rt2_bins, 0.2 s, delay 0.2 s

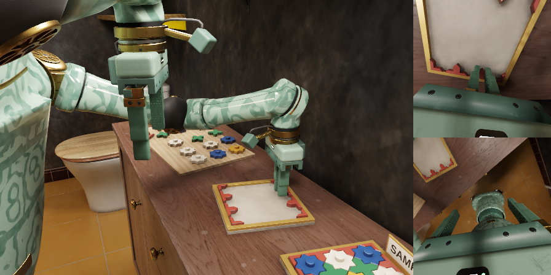R 412 3 1000, 0 0 -100, 0 -100 0, 110. L 650 231 779, 0 0 -100, -18 98 0, 13. Base. Camera 515 -450 1169, -4 93 -36, 100 4 -3

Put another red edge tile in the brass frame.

0 128 128 128 128 128 128 0 128 128 128 128 128 128 190 128 128 128
